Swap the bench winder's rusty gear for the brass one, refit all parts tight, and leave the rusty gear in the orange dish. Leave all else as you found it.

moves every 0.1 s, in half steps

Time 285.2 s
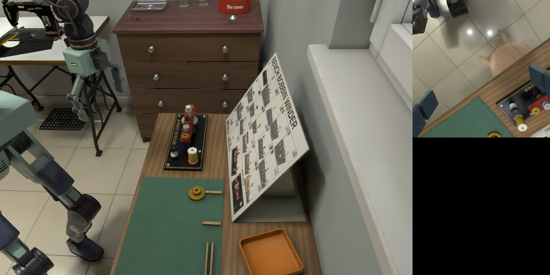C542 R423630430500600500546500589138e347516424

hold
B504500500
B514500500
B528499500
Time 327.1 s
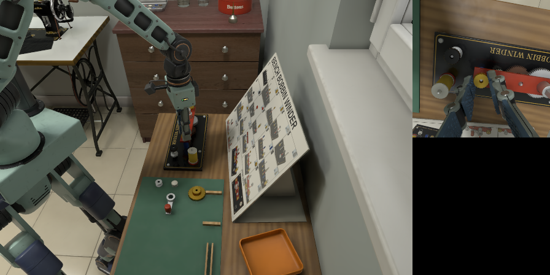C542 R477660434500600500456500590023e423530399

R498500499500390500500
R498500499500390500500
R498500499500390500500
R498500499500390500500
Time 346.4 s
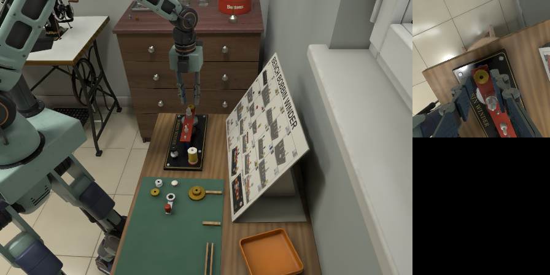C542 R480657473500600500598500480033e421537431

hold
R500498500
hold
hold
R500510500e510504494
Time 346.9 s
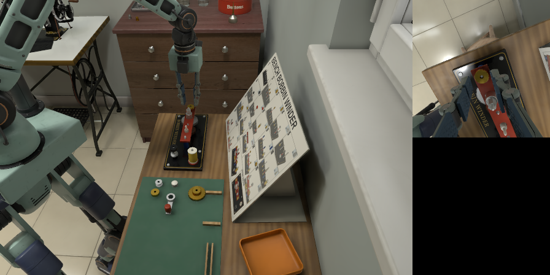C542 R480657472500600500598500481033e421537431

R502520501e513508497
R503524499
R499518502
R498510499
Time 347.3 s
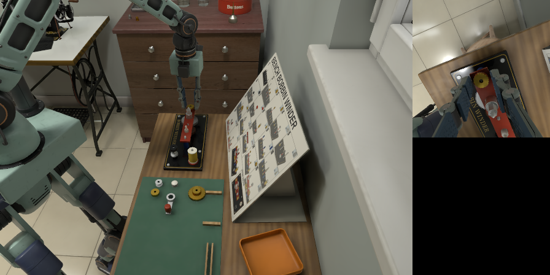C542 R480661473500600500598500481033e423538431

R500504500
hold
R500500500500500500480
hold
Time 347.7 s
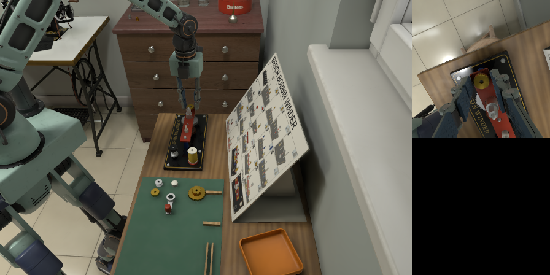C542 R480662473500600500598500481032e423539431

hold
hold
hold
hold
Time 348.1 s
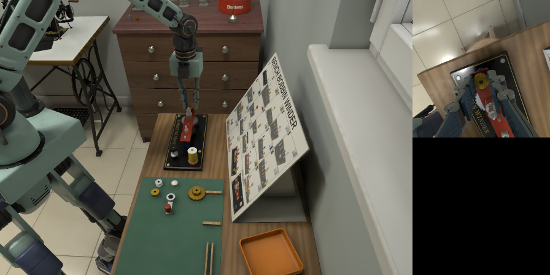C542 R480662473500600500598500481023e423539431

hold
hold
R500500500502492501500
R500500500502478501500
R500500500500444500500
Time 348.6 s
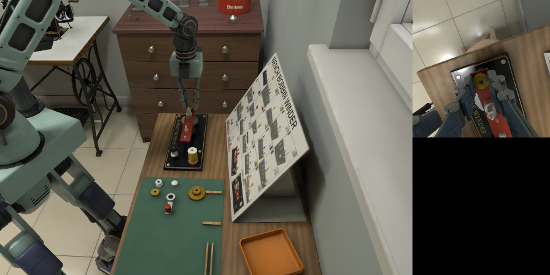C542 R480662472500600501599500488023e424539430

R500500500500408500500
R500500500500392500500
R500498500500392500500
R500498500500390500500
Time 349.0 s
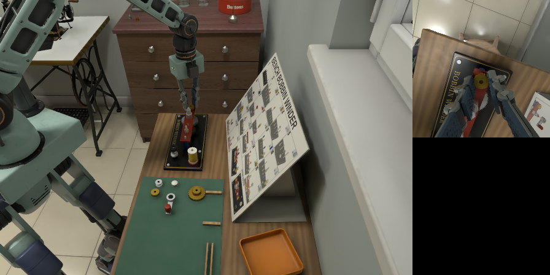C542 R480662473500600500581500559023e427539425

R500498500500390500500
R500498500500390500500
R500498500500390500500
R500498500500390500500e525514465
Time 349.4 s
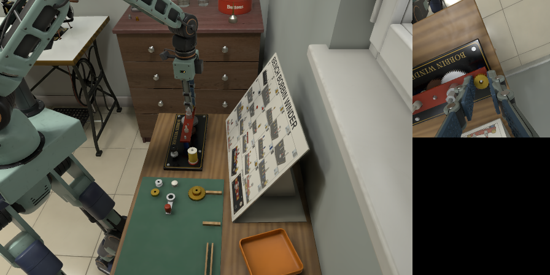C542 R480661473500600500511500599023e431541419

R500498500499390502500
R500498500499390502500
R500498500500390500500
R500498500500390500500
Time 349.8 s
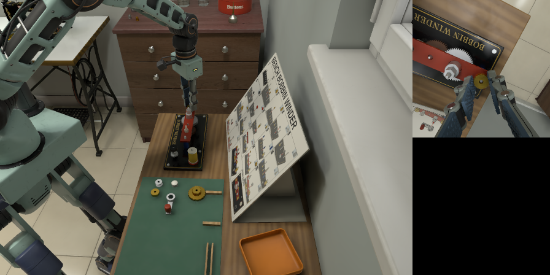C542 R480661473500600500434500575023e436544413

R500498500500390500500
R500498500500390500500
R500498500500390500500
R500498500500390500500e523524469
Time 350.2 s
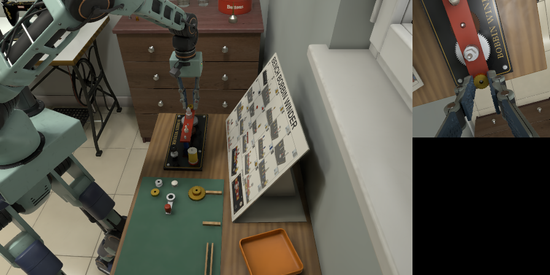C542 R480661473500600500400500501023e440548407

R500498500500390500500
R500498500500390500500
R500498500500390500500
R500498500500390500500
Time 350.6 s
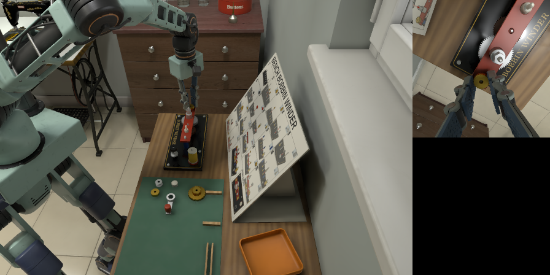C542 R480661473501600500432501427023e445553401

R500498500500390500500
R500498500500390500500e519532476
R502498501500392500500
R502498501500406500500
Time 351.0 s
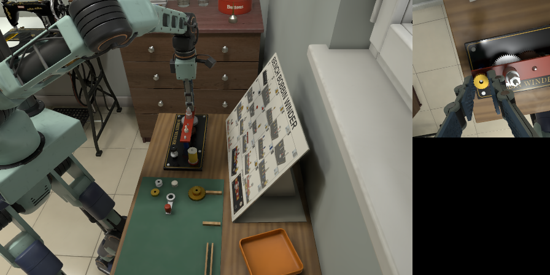C542 R480661473501600500508500400023e449559396

R502498501500426500510
R500498500500458500505
hold
R497502501
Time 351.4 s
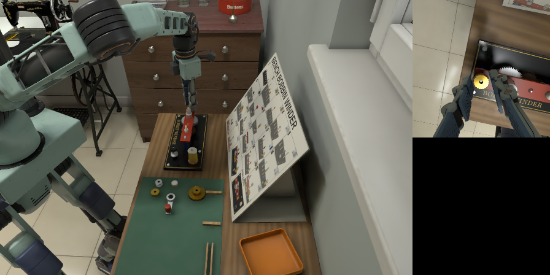C542 R480661473501600501542500409028e450561395

hold
hold
hold
R500500500500544500500
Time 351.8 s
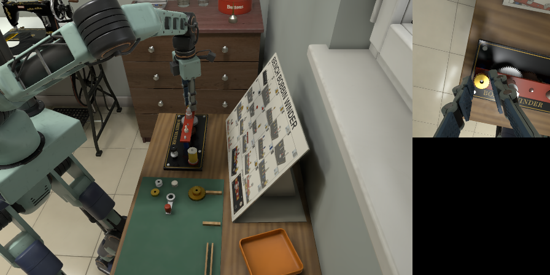C542 R480661473501600501538500407028e450561395

R500500500500590500500e491482513
R500498500500606500500
R500500500500608500500
R500500500500608500500
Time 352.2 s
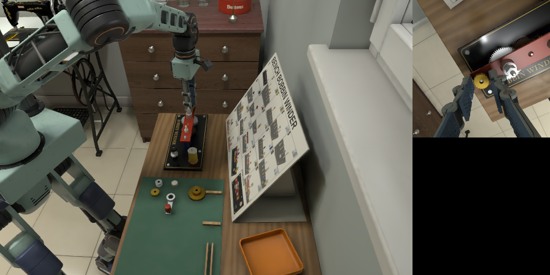C542 R480661473501600500460500408028e447556399

R500500500500610500500
R500500500500608500500e485478520
R500498500500608500500
R500500500502610501500
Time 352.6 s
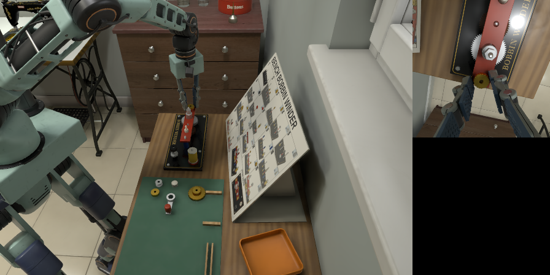C542 R480661473500600500406500467028e443551404

R500500500500608500500
R500500500500608500500
R500500500500608500500
R498498499500608500500
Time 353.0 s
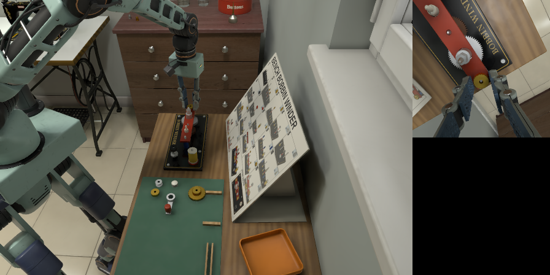C542 R480661473500600500412500547028e439546410

R500498500500608500500e484486523
R500500500500608500500
R501502498500608500500
R500500500500608500500
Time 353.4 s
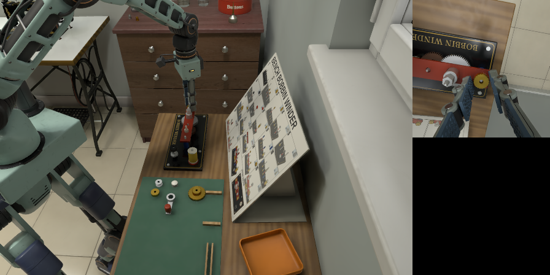C542 R480661472500600500474500597028e435543415

R500500500500608500500
R500498500500608500500
R500500500500608500500
R500500500500608500500
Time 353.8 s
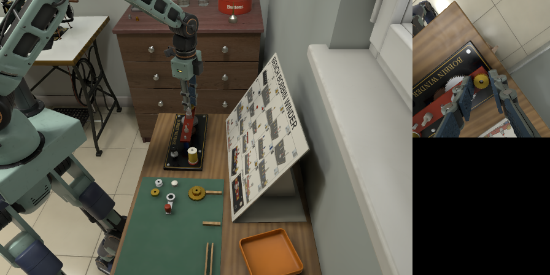C542 R480661473500600500553500585028e430540421

R500500500500608500500
R500500500500608500500e484494523
R500500500500608500500
R500500500500608500500
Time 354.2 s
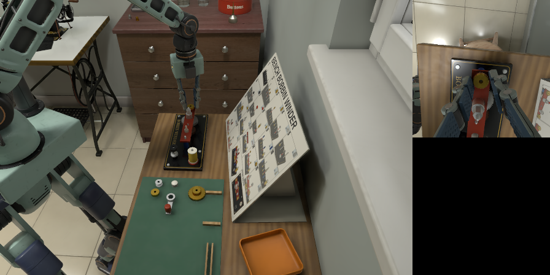C542 R480661472500600501596500529028e426539427

R500500500500600500500
R500500500500560500500
R500500500498522499500
hold
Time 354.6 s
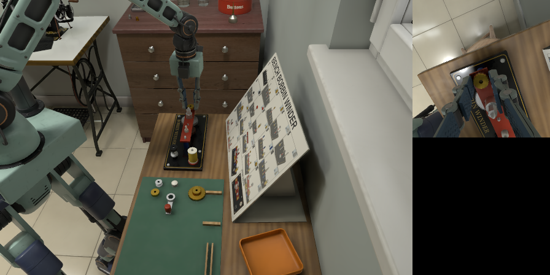C542 R480661473500600500598500480028e423538431

hold
R500500500500492500489
R500500500500478500500
R500500500500442500500
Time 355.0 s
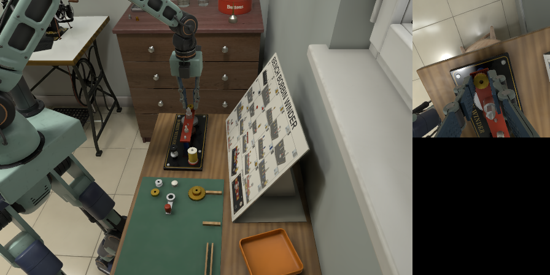C542 R480661473500600500599500488024e424538431

R500500500500408500500
R500500500500392500500
R500500500500390500500e525506465
R500500500501392503490
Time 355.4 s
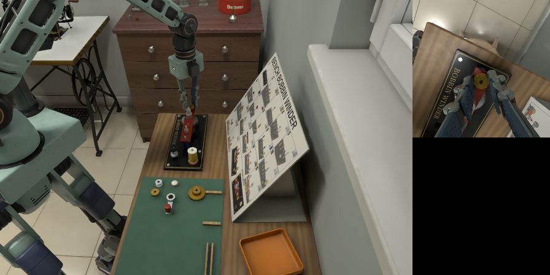C542 R480661473500600500573500568024e427539425

R500500500501392503500
R500500500500392500500
R500500500500390500500
R500500500500388500500
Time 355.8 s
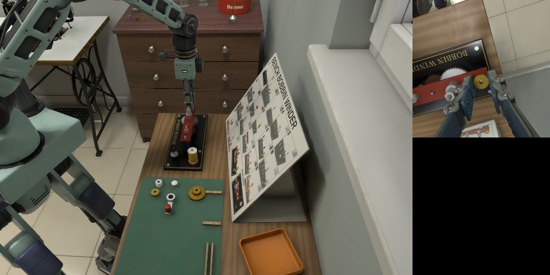C542 R480661473500600500500500600023e432541419

R500500500500390500500
R500500500499390502500
R500500500499392502500
R500500500500390500500e524520467
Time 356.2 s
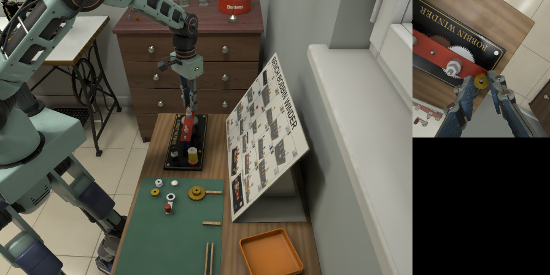C542 R480661472500600500426500567023e436544413

R500500500500390500500
R500500500500390500500
R500500500500390500500
R500500500500390500500
